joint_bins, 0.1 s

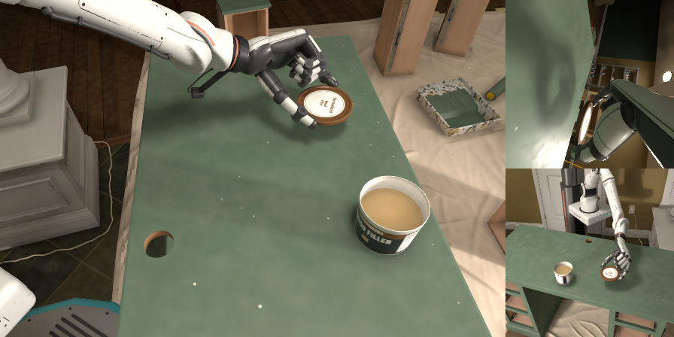R joints 17 38 95 70 -33 -105, 756 -352 856, 5 -83 -55, 100 6 0, 75, tips 22 1 177, 21 133 178, 9 62 92, -14 58 82, -30 58 74. Torso joints 428. Camera 151 -553 1388, 55 34 -77, 49 -87 -4

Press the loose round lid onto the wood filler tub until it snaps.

132 122 131 131 129 123 113 128 128 128 128 128 128 128 129 127 128 129 127 128 128 128 128
